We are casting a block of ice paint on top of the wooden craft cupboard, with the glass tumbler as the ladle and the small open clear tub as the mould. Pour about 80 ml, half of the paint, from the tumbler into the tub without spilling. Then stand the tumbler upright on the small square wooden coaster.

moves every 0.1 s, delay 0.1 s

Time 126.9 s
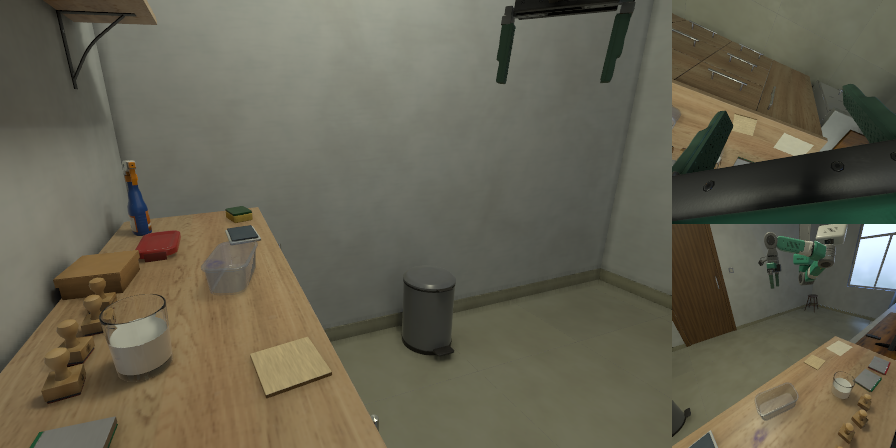C517 R571492379492600498583506444110e558452298

hold
B500497500
B500489500
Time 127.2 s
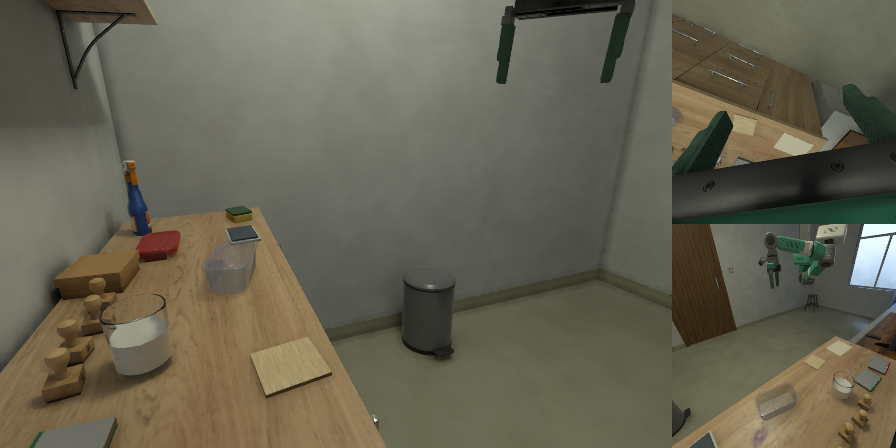C517 R571492379492600498583506444110e558452298

B500478500
B500467500
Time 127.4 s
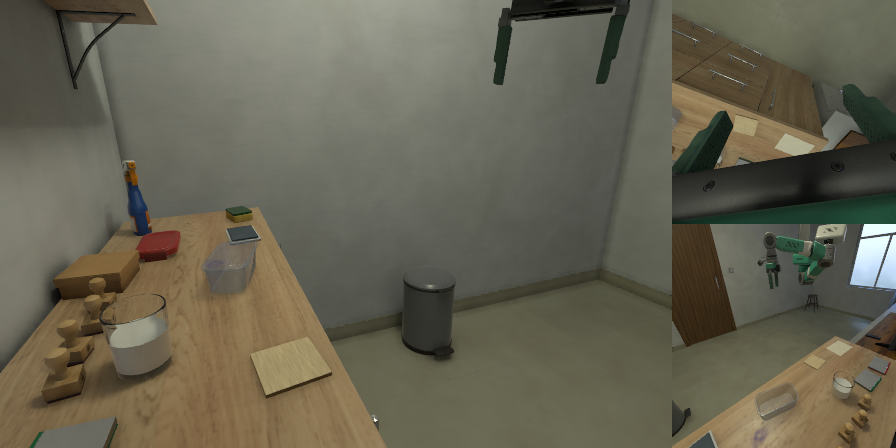C517 R570492382492600498583506444110e557452299

B500456500
B500448500
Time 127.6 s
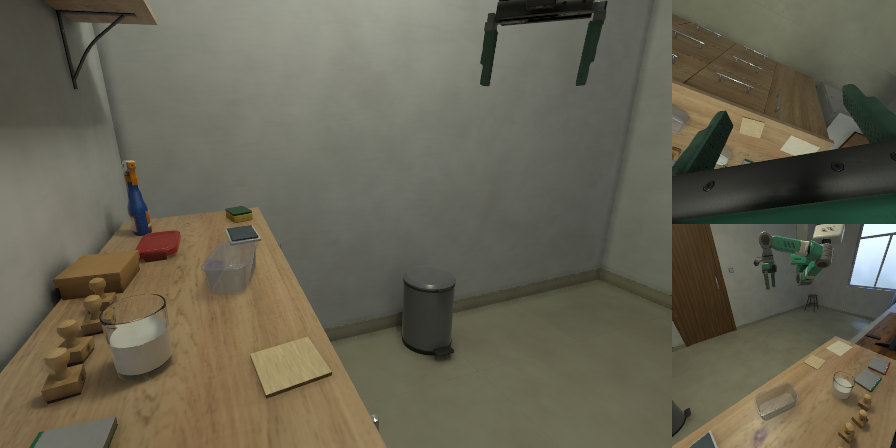C517 R568492389492600498583506444110e555452306

B500442500
B499437500
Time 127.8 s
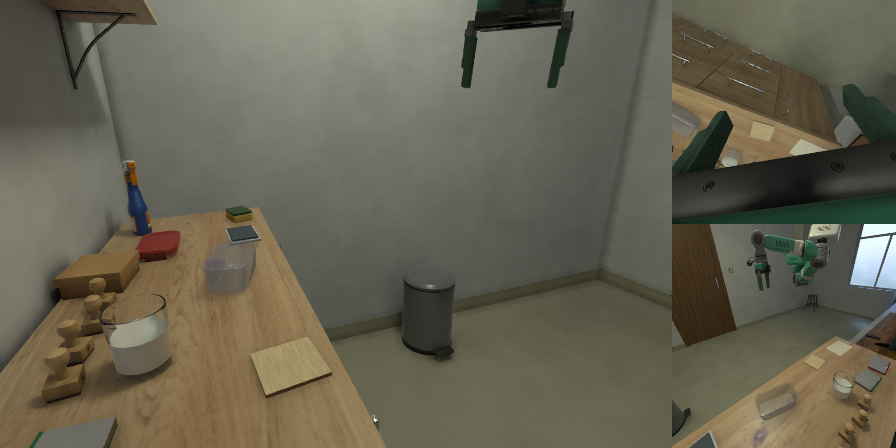C517 R565492397492600498583506444110e552452316

B499434501
B500433501
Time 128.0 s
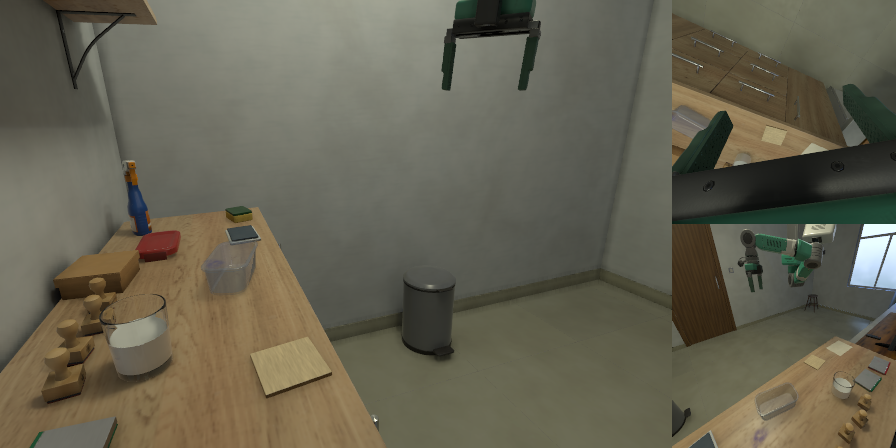C517 R560492414492600498583506444110e547452329

B500435500
B500437500
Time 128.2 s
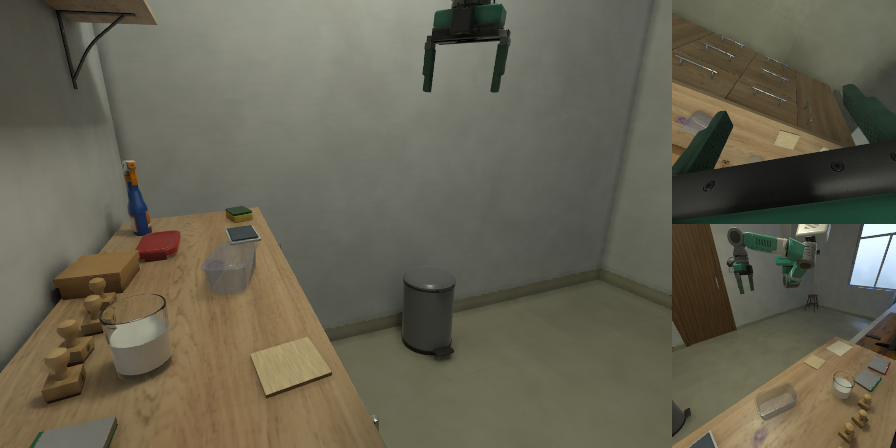C517 R556492424492600498583506444110e543452343

B500441500
B500447500
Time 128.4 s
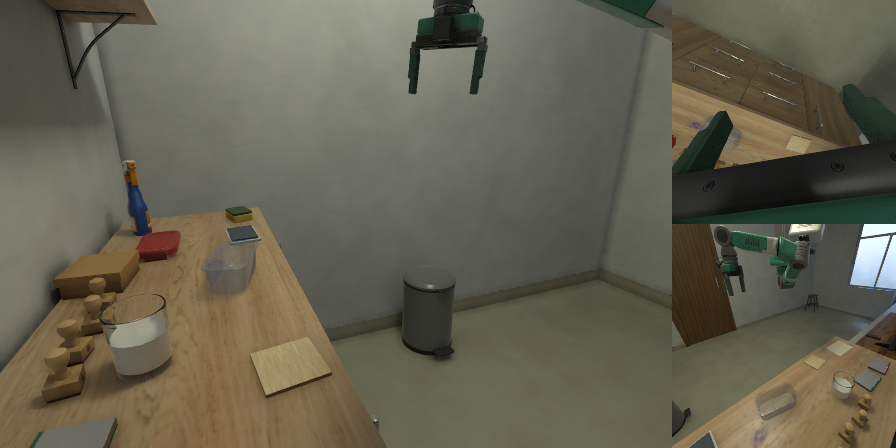C517 R552492437492600498583506444110e538452356

B499455500
B499465500
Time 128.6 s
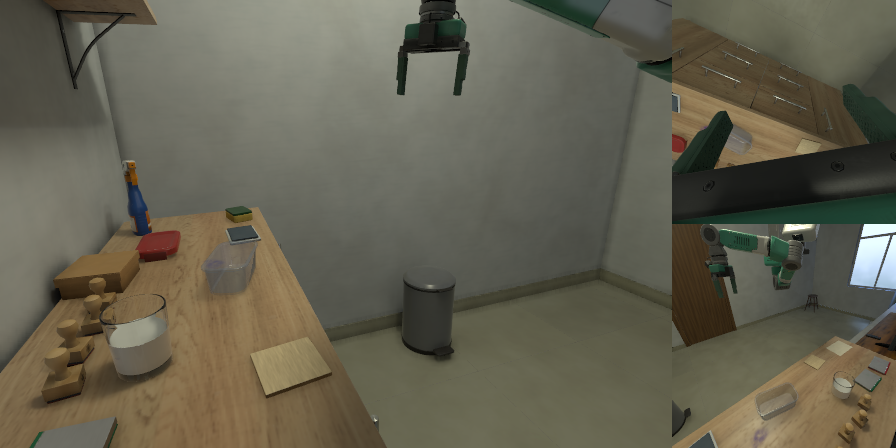C517 R547492451492600498583506444110e534452367

B500475500
B501487500
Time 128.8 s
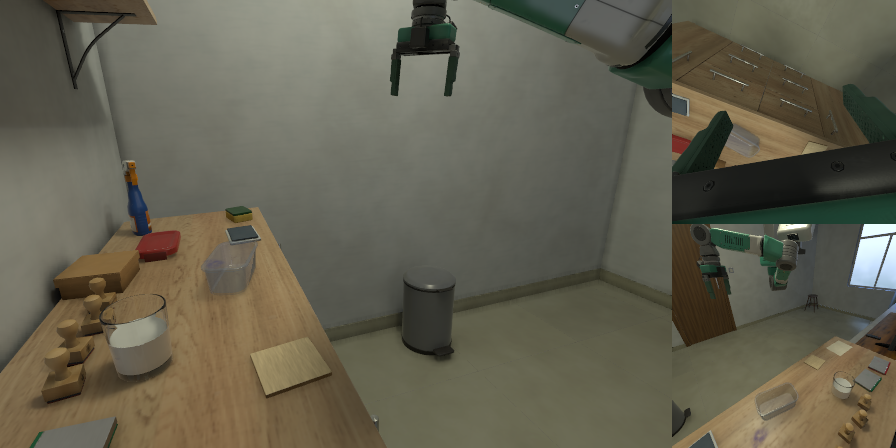C517 R545492457492600498583506444110e532452375

hold
hold
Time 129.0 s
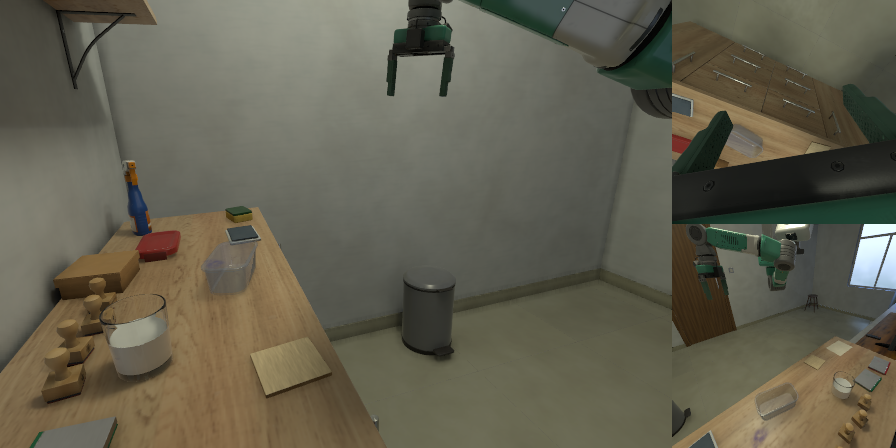C517 R544492460492600498583506444110e530452378

hold
hold
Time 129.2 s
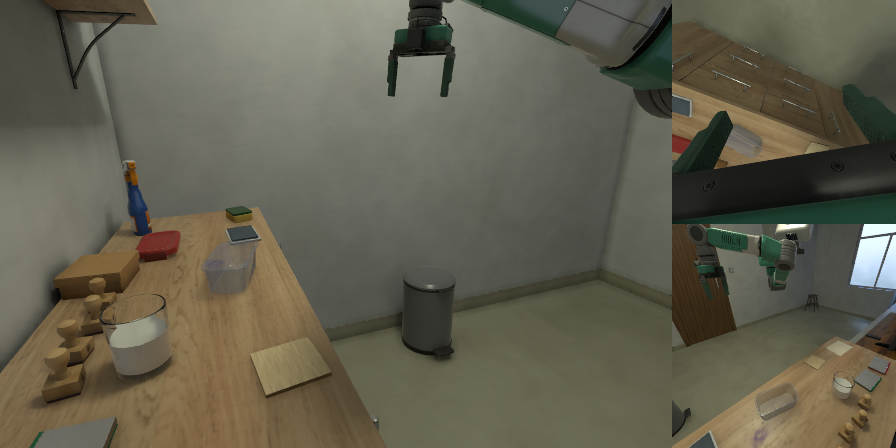C517 R544492459492600498583506444110e531452378

hold
hold
R497502497500498501500
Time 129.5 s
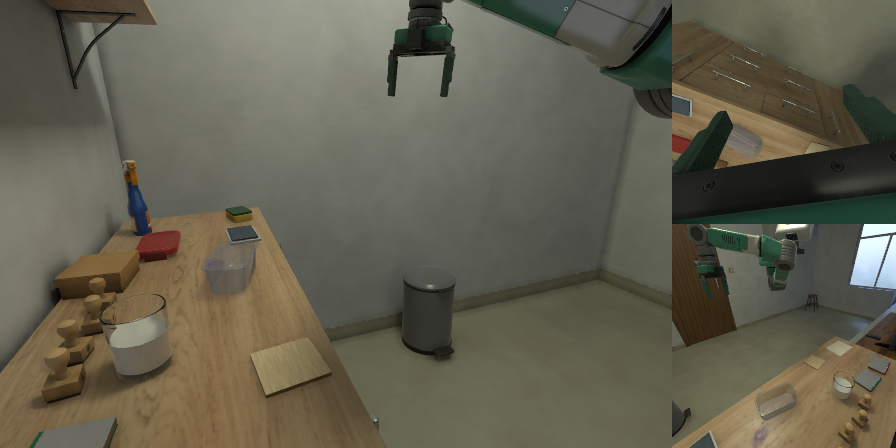C517 R544492459492600498583506444110e531452378

R494504492501495502500
R488507485502490504500
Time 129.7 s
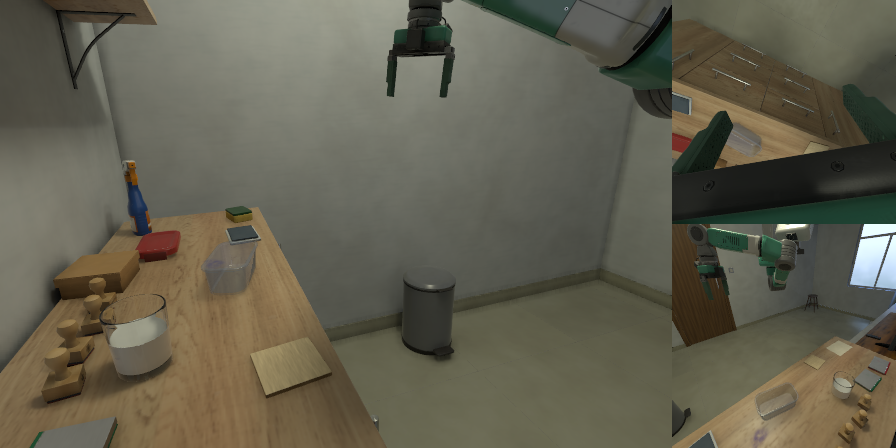C517 R543492458491600498584507446110e530452377

R482510479503486505500
R476514472503484506500
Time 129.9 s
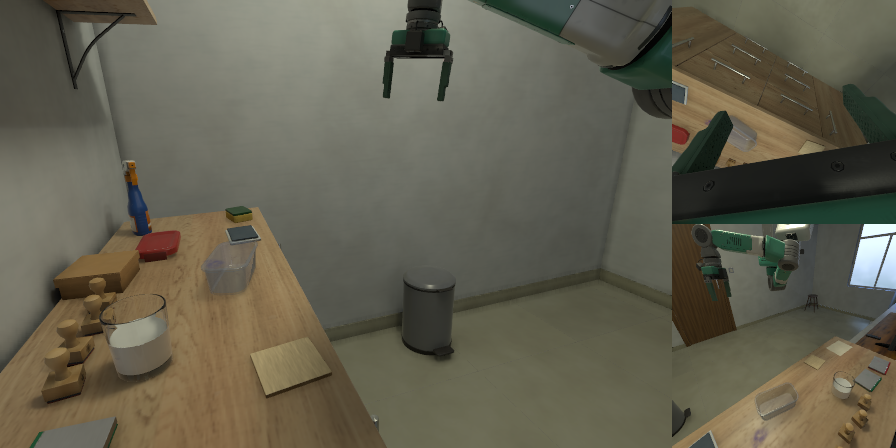C517 R540494455488599499588511454110e530452374

R472517466503483507500e499501460
R470518463504483507500e501501457
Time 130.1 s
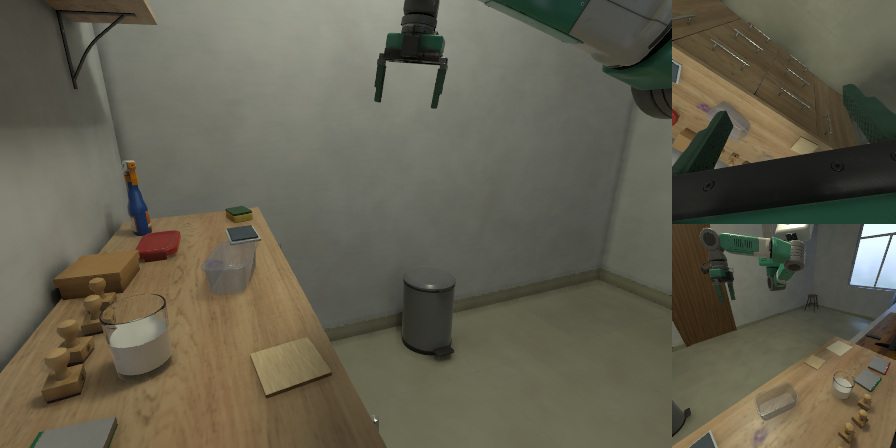C517 R536496451484599500591514462110e529453367

R470519462505483506500e502504456
R470519463505483506500e503507457
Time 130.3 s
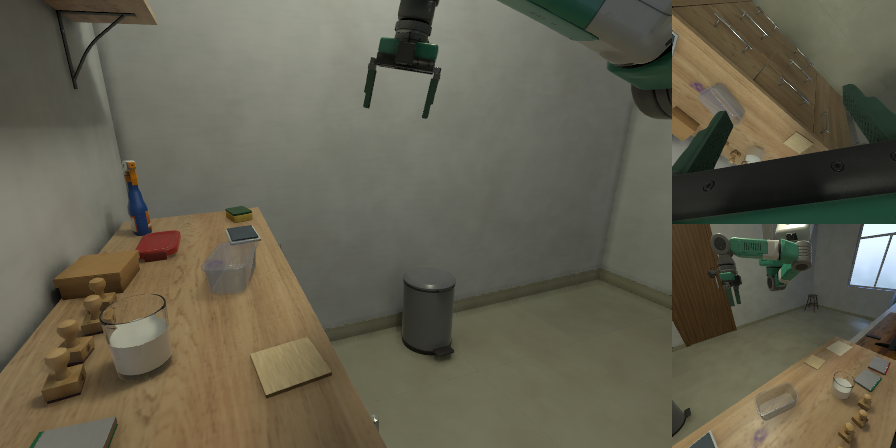C517 R530500443479598501594520474110e529453358

R469519464505483506500e505508459
R469519463506483507500
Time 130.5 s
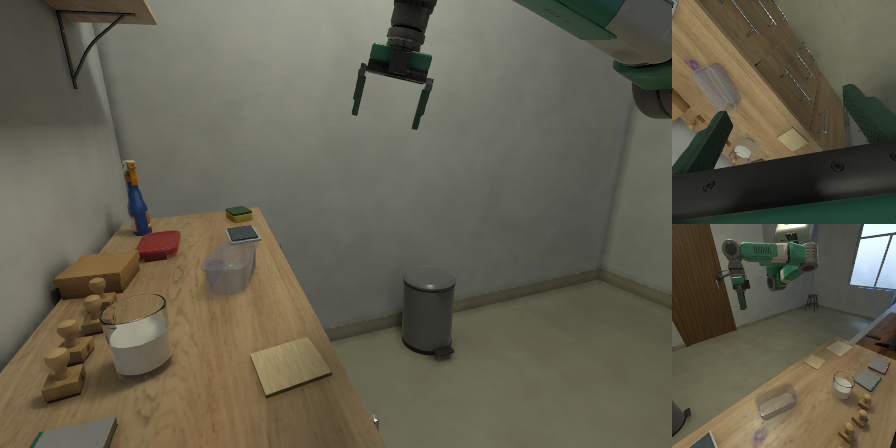C517 R522505433474596502596526490110e529455348

R469518463506483507500
R470519464507484506500
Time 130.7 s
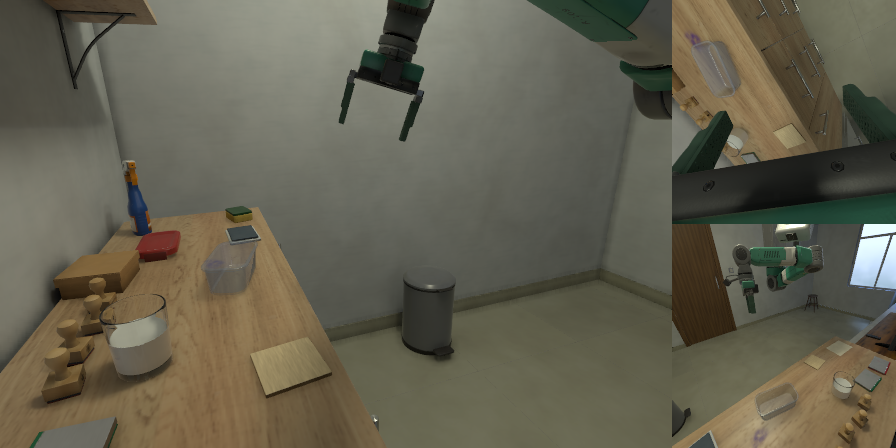C517 R515509426469595503595531504110e531457340

R470519464507484506500e511513463
R469519463507484506500e513513464
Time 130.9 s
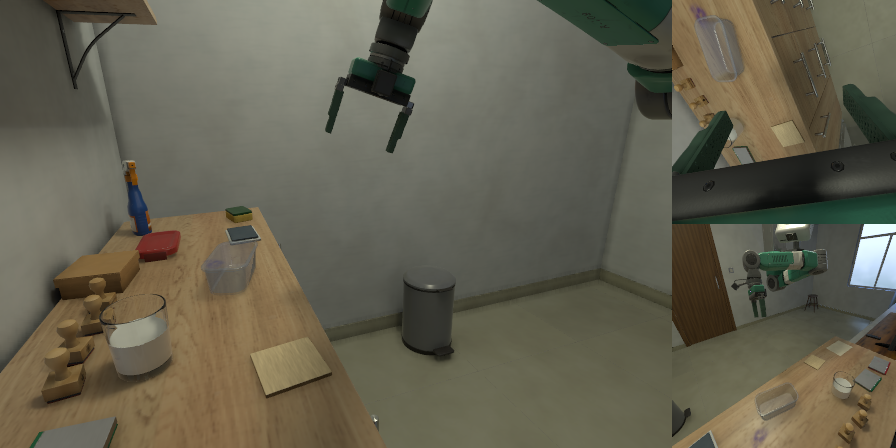C517 R510512420466594503593534513110e532460332

R469520464508484506500e513515466
R469520465509484506500e513519468
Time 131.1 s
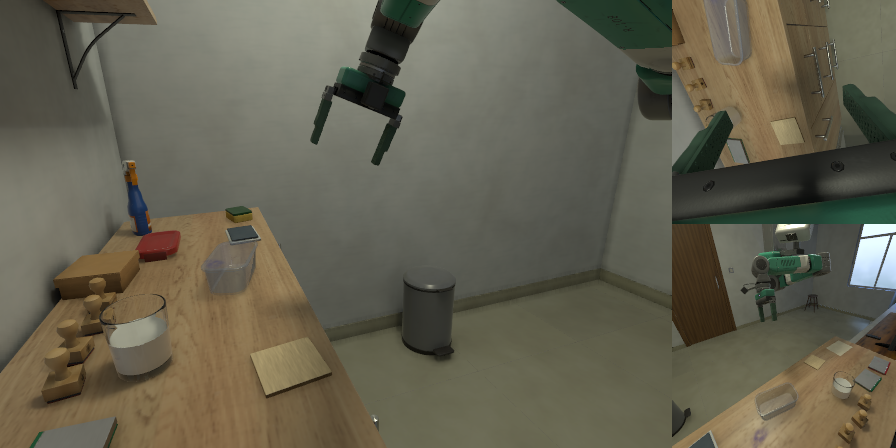C517 R502518411460592504588537529110e535463324

R469520464509484506500e514520469
R469520465509485506500e515522470
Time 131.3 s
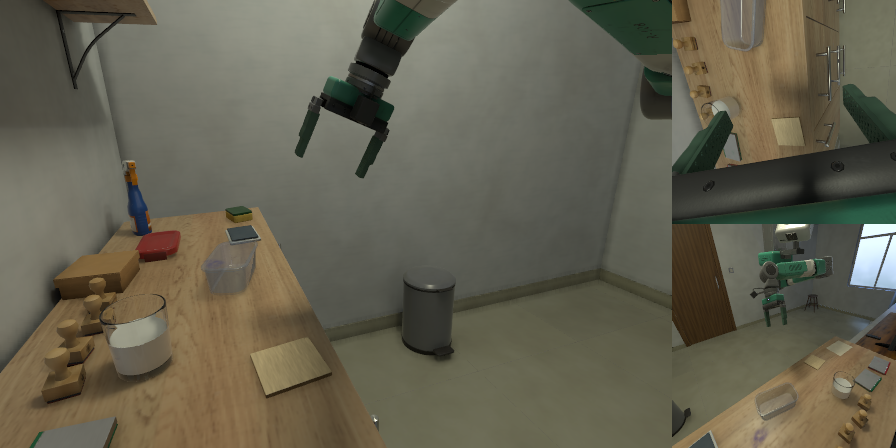C517 R495522403456590505582538542110e537466317

R468520465510485506500e515523474
R468521465510484506500
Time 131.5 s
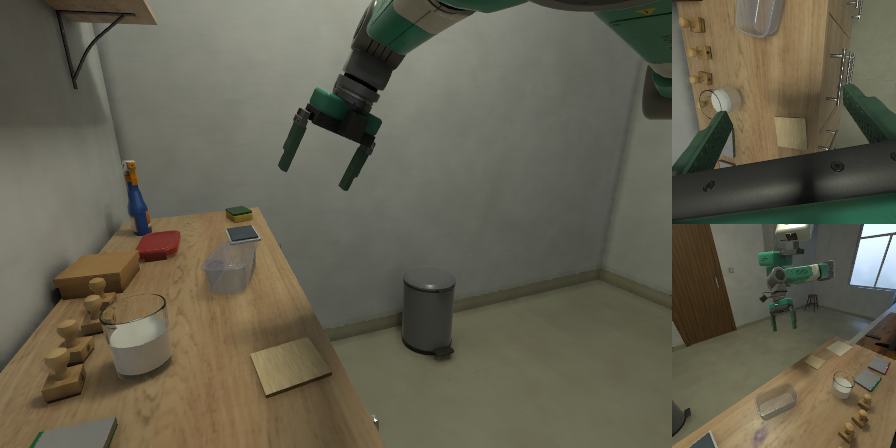C517 R490525398453588506578538550110e540471311

R468521465510485506500
R468522466511485506500
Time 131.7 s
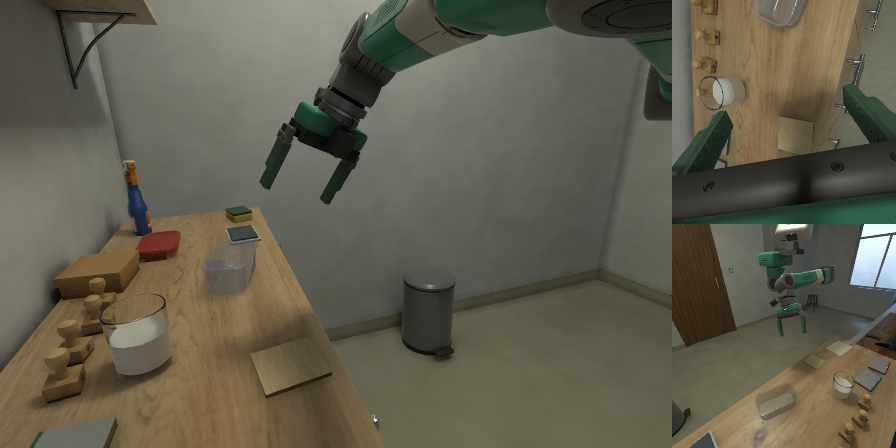C517 R481531389448585507567536564110e543476305

R468522467511485506500e515530481
R468523468511486506500
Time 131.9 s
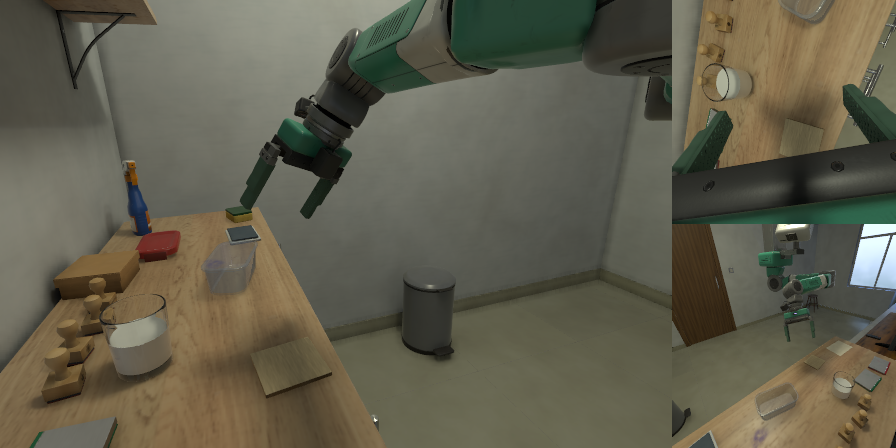C517 R474535381444582508558533574110e546483301

R468523468511486506500e514530487
R467524469512486506500e513533490
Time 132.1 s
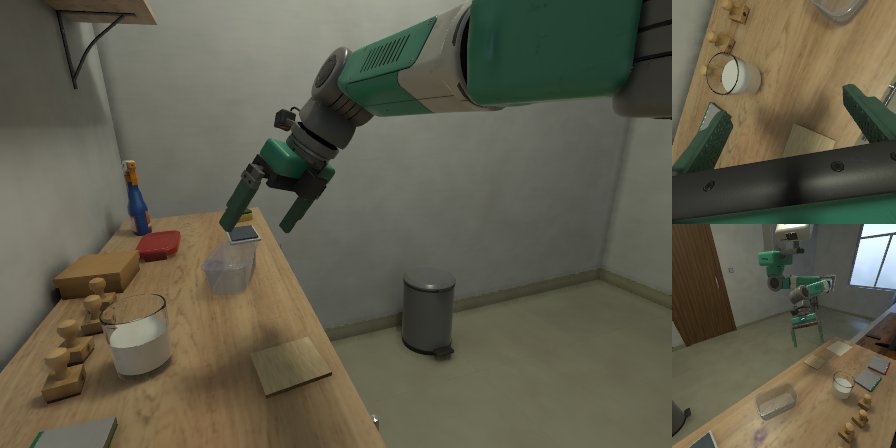C517 R468540375440579508549529582110e549489298

R467525470513487506500e511534494
R467527473513487506500e509537498
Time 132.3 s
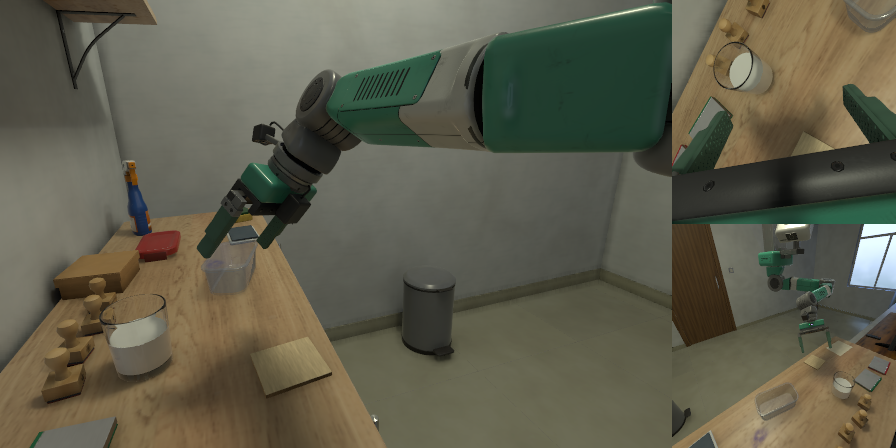C517 R461545369436576509540523589110e552496296

R468527476513487506500e506535502
R471526482513488505500e505535505
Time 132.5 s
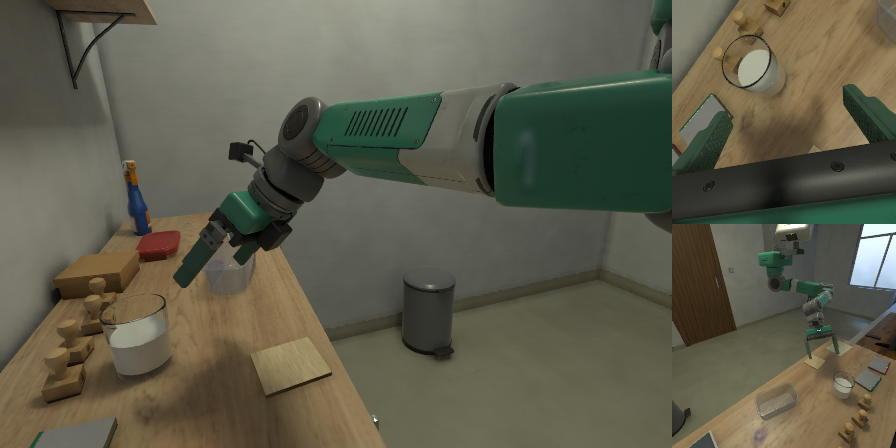C517 R454551363432573510530515594110e554503295

R477523488512489505500e504533507
R484517495509492504500
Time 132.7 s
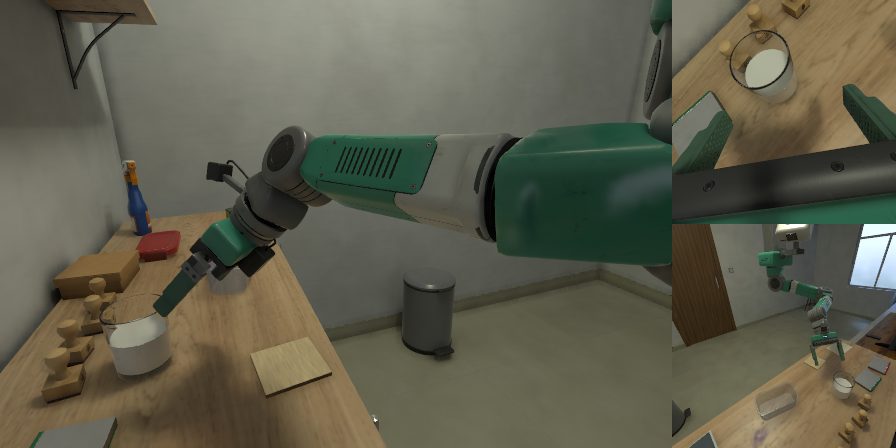C517 R448556360429569511522507597110e555510296

R490511499506495503500
hold
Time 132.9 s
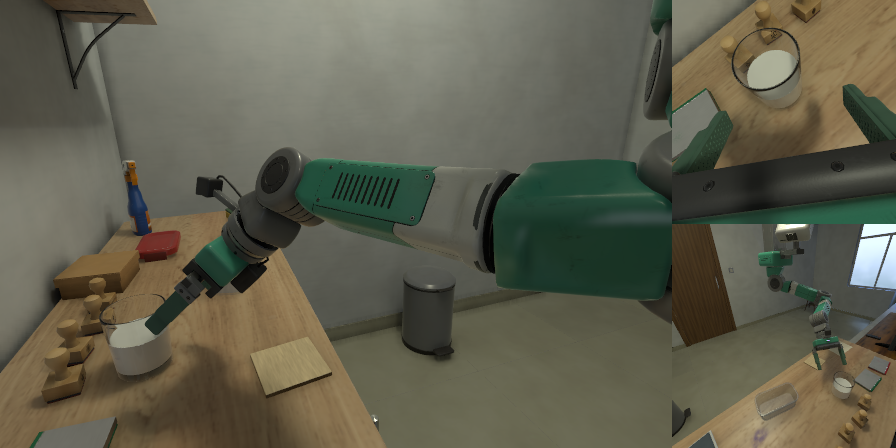C517 R446559359427567511517502598110e555516297

hold
R500500500500500500500
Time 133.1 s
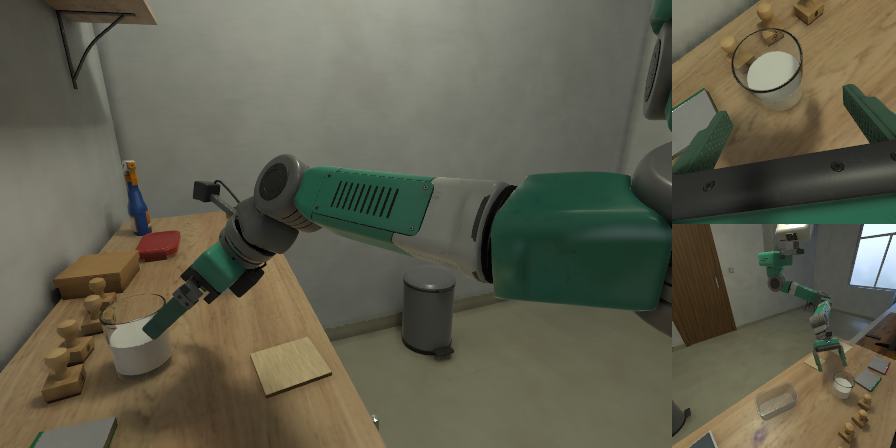C517 R444560359426566511515500599110e556518298

hold
R499501500
R497502500
R494504499
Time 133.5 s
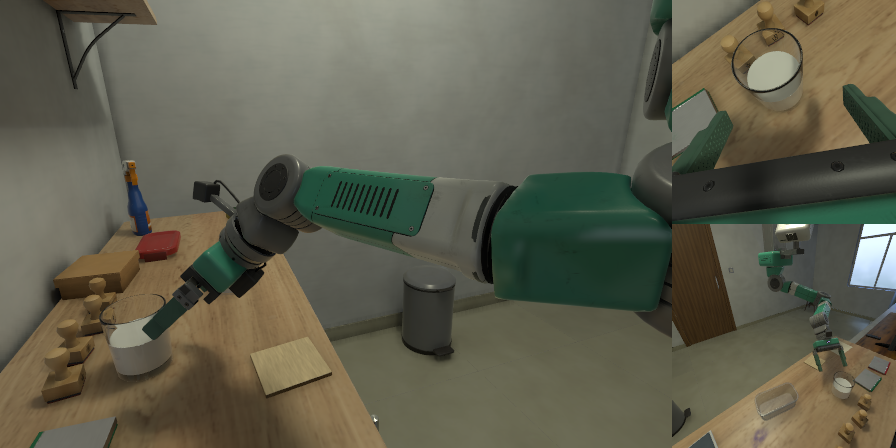C517 R444560359426566511515500599110e555518298

R488509498
R482515497
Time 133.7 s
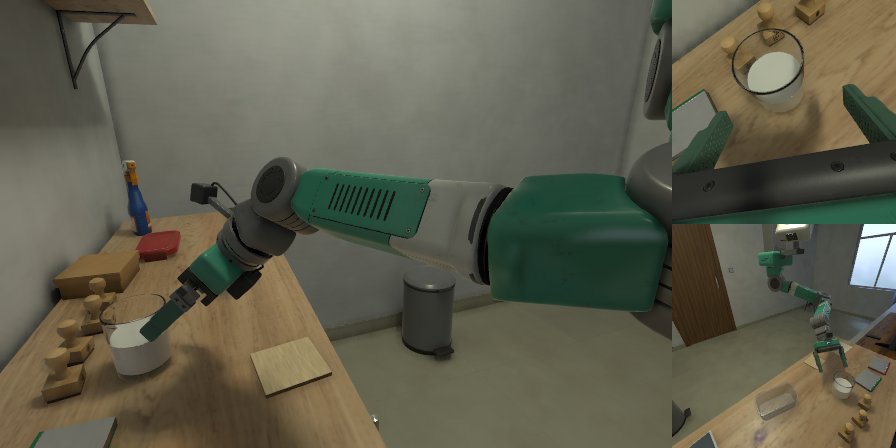C517 R443561358426566511515500599110e555518299

R477519497
R474521498
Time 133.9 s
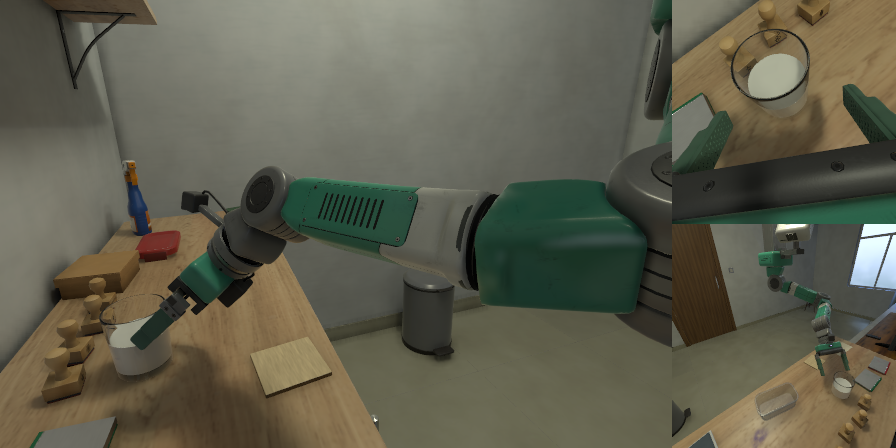C517 R441563358426566511516500599110e553519301

R475520499500499500500e485503517
R479517501e486502516
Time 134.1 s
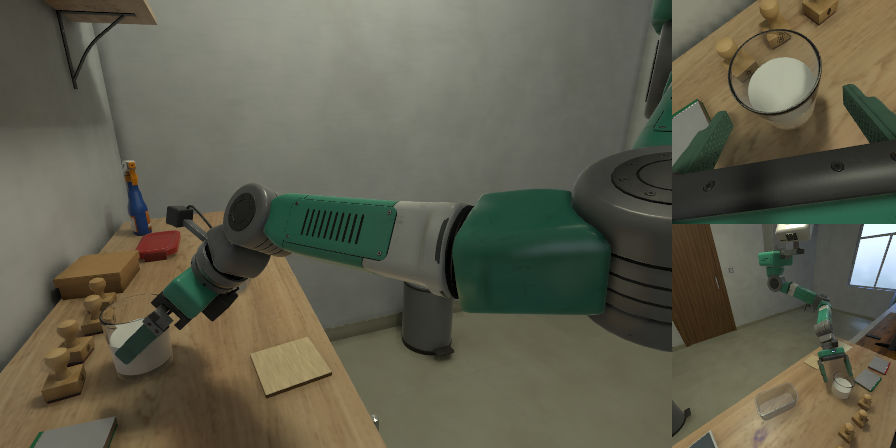C517 R434569357426566512516500599110e550521305

R486512501e490502512
R492508501
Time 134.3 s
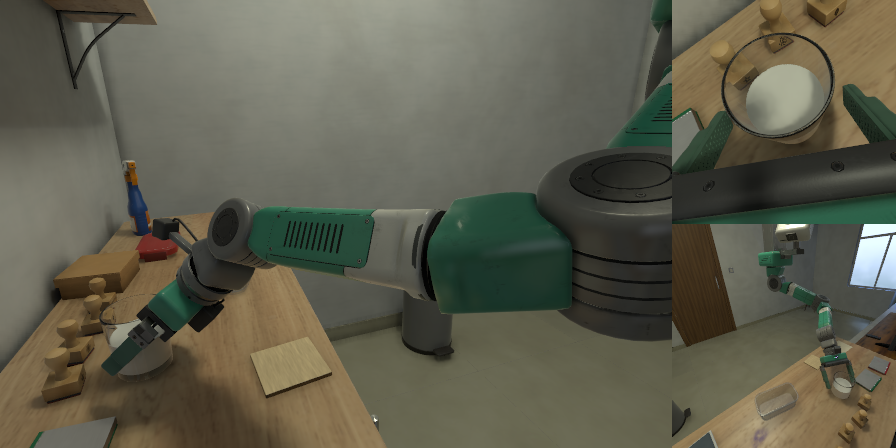C517 R429572358426567511515500599110e547521308

R496504500
hold
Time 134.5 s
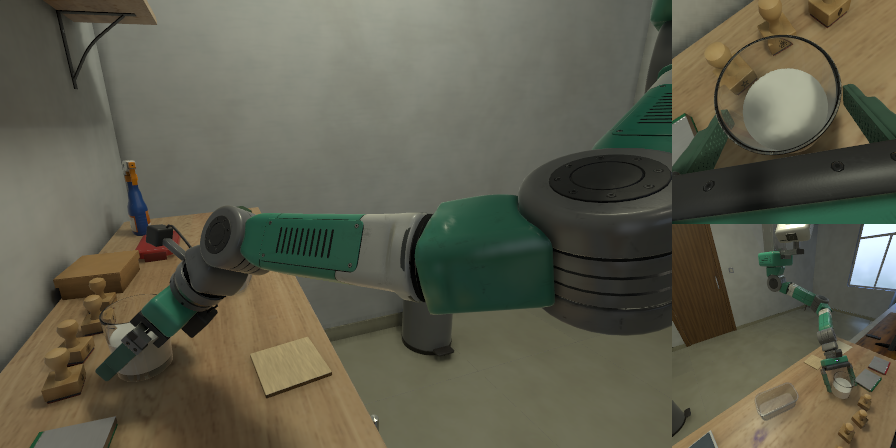C517 R427574358426567511515500599110e545521310

hold
R500500500500500500460
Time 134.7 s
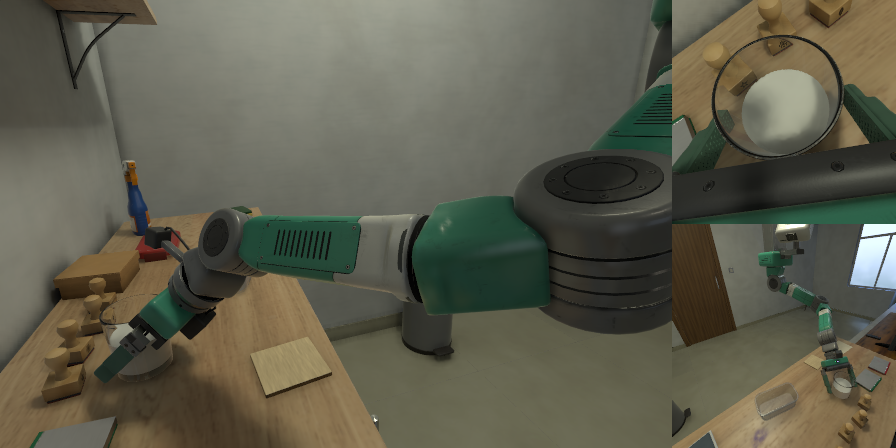C517 R427575358426566511515500599110e545521310

R500500500500500500460
R500500500500500500460
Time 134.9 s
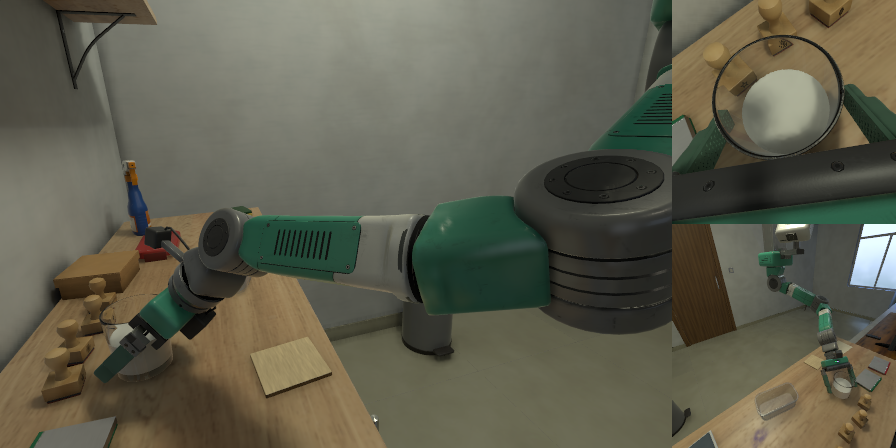C517 R427575358426566511515500599102e545521310

R500500500500500500460
R500500499500500500490
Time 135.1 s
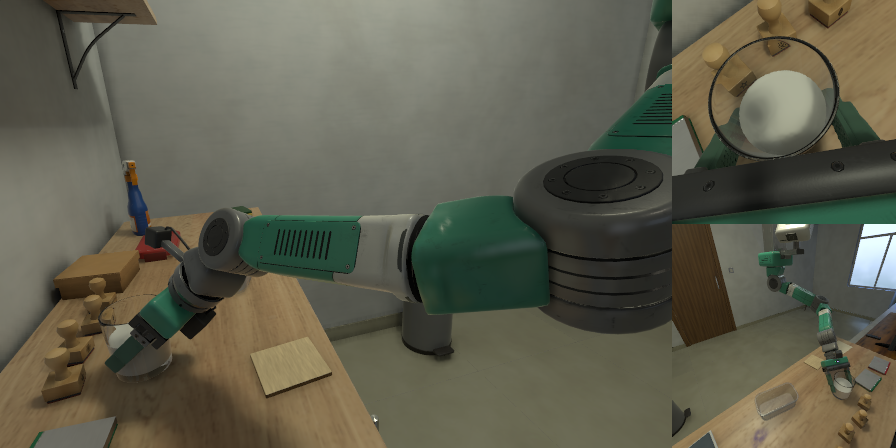C517 R427575358426566511515500599075e545521310

R500500499500500500490
R500500499500500500490
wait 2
R500497500
R500492500
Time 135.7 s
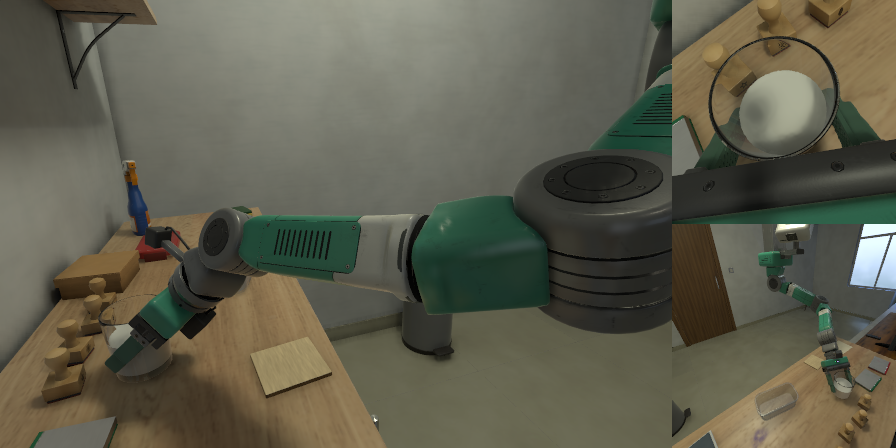C517 R427575358426567511515500599075e545521310

R500484501
R500476502
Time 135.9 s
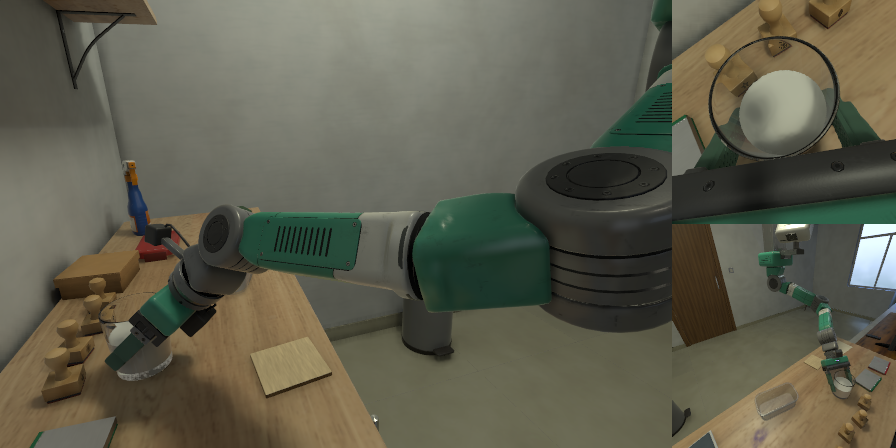C517 R427574358426567511515500599075e545521310

R502467505e499483493
R504463509501501500500e498480493
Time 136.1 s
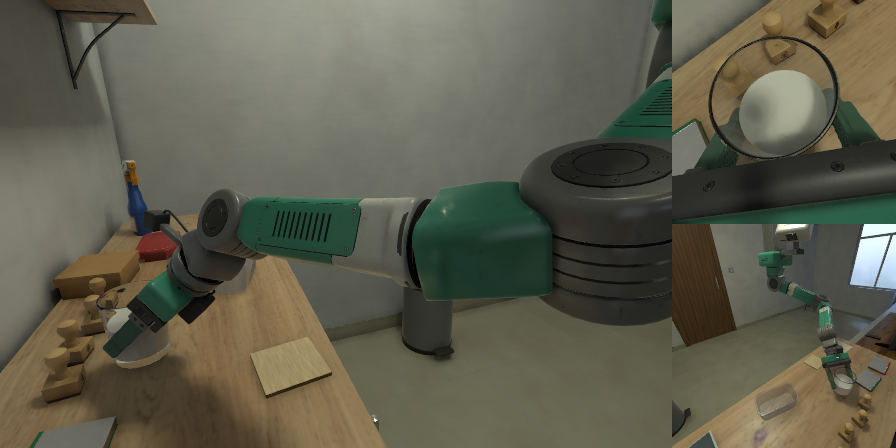C517 R427569358426567511515500599075e545519309

R507463519501502500500e497483496
R511468529500502500500e495487500
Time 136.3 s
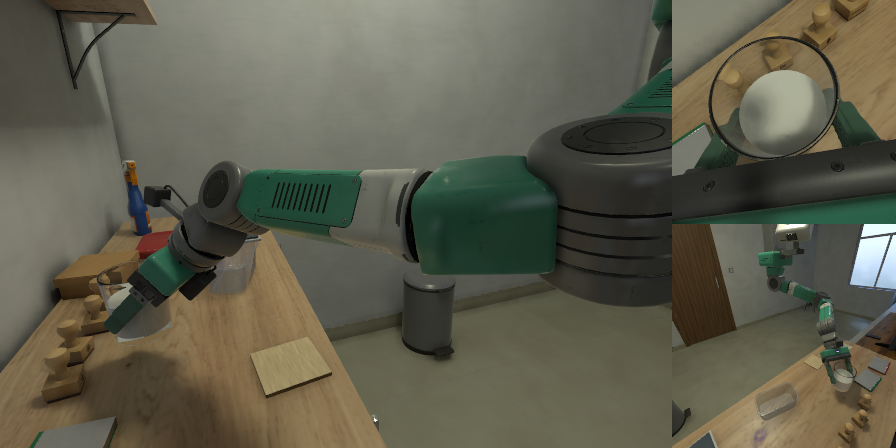C517 R428562360426567511515500599075e545515308

R515475538500502501500e494493504
R516483542500502501500e493496507
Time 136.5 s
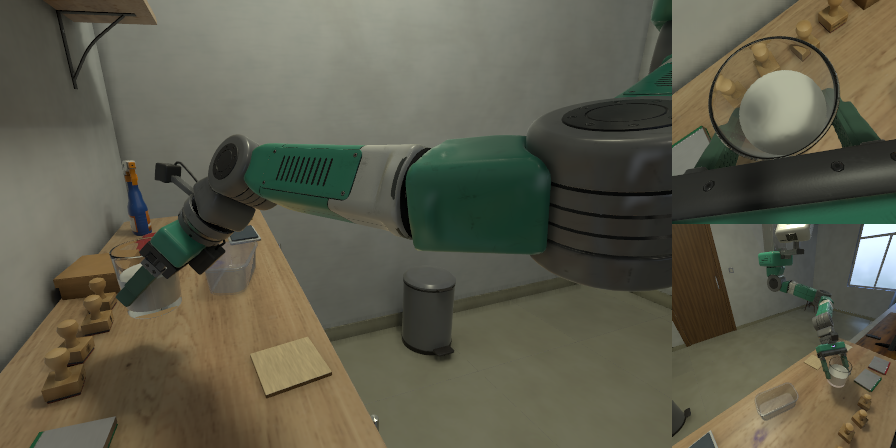C517 R431554367427567512517500599075e544512307

R517490543500502500500e492500510
R518494545500503500500e490501513
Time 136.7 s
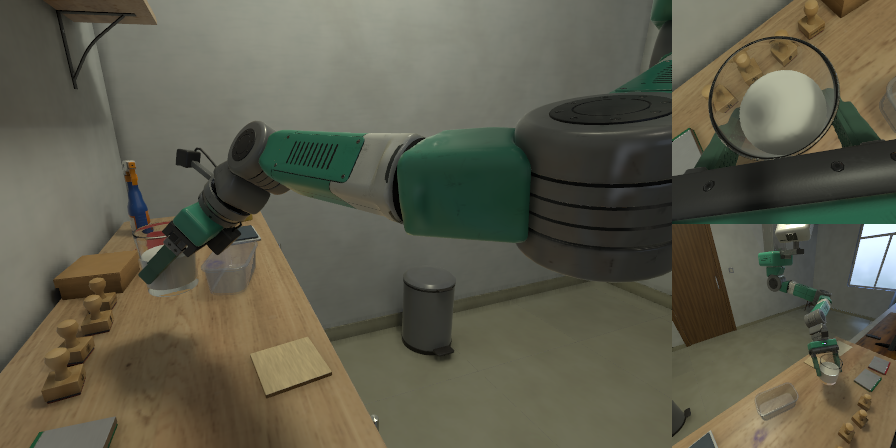C517 R435551376426566513518500598075e542511309

R518497545e490502514
R518500544500502500500e490504516
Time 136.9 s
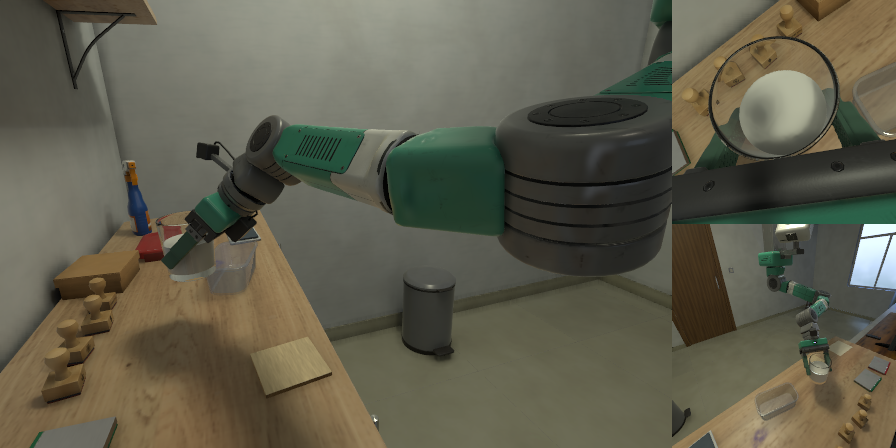C517 R439550385427567515520500598075e540512311

R517501541500502500500e490505517
R516501538500502500500e491504516
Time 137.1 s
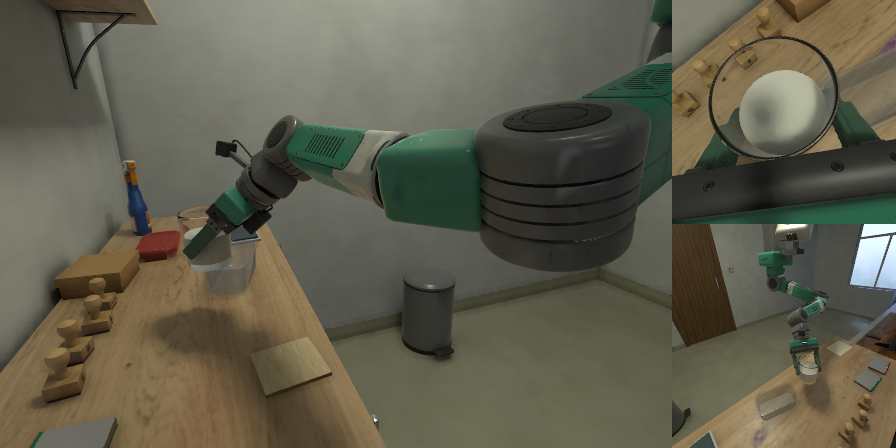C517 R443550394427567515521500598075e538512315

R513501532500502500500e492503514
R510500525501502501500e494502511
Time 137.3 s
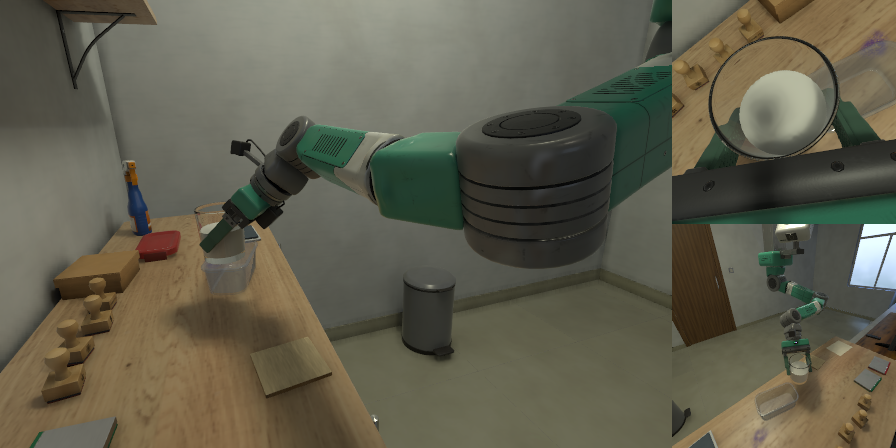C517 R447551402427567516522500597075e536513319

R507500517
R504500510500501500500
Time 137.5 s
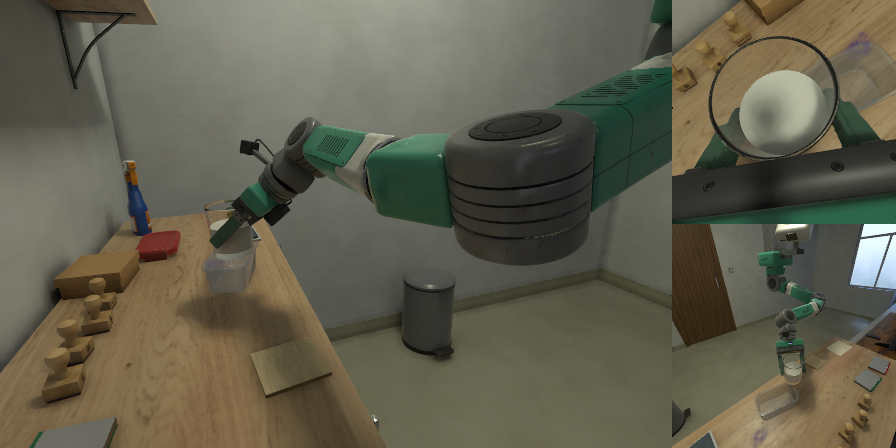C517 R448551406427566517523500597075e535514321

R502500505
hold
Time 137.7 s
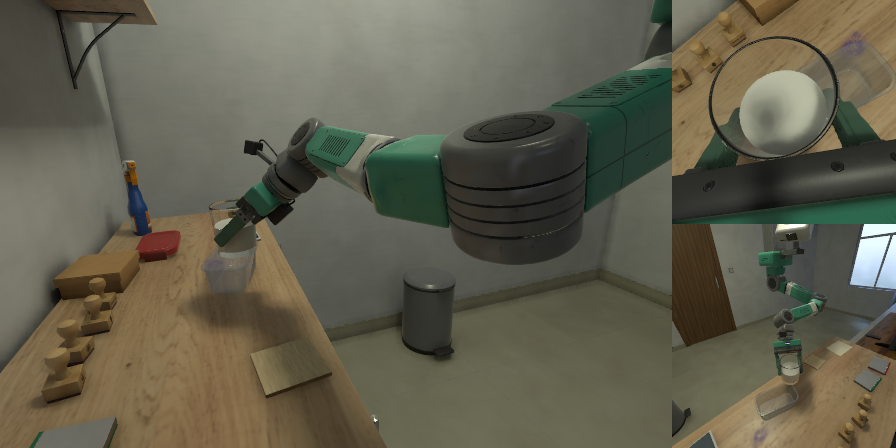C517 R449551408428567518524500597075e534514322

R500498500
hold
hold
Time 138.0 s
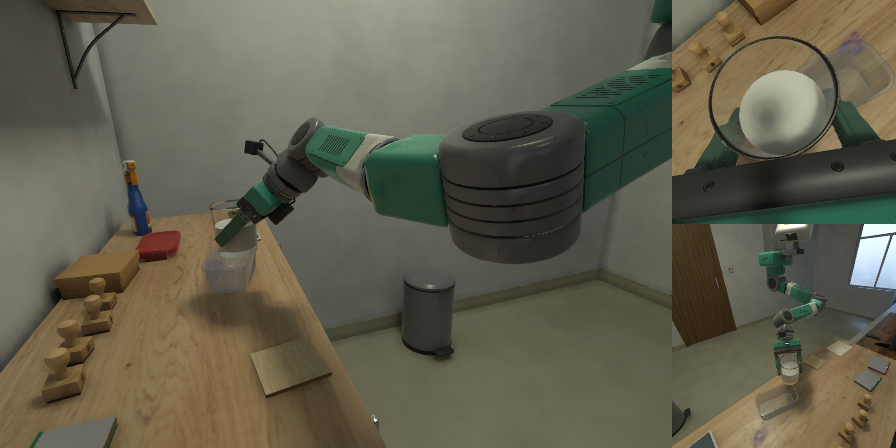C517 R449551409428567518524500597075e534514323

hold
R499499500497500499500
R498499501494500498500
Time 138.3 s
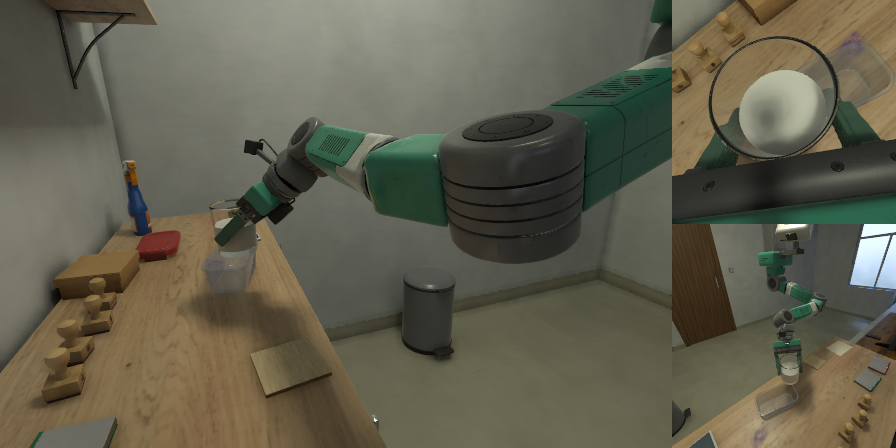C517 R449551408428567518524500597075e534514322

R498498502490500496500
R500498501487500494500
